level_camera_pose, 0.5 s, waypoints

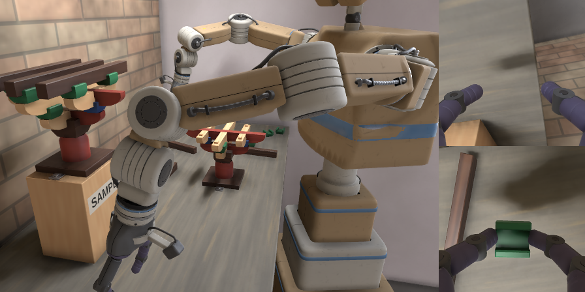R -178 394 1300, -24 96 11, 40 0 92, 27, tips 0 -21 145, 0 22 146. L -158 424 448, -24 97 10, -39 0 -92, 58, tips 0 38 146, 0 -37 146. Base. Camera 487, 0 37 93, 100 -1 0
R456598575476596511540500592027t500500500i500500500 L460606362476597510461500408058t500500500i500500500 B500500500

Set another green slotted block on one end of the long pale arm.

R483577542476597508529500596012t500527487i500460479 L460606362476597510461500408059
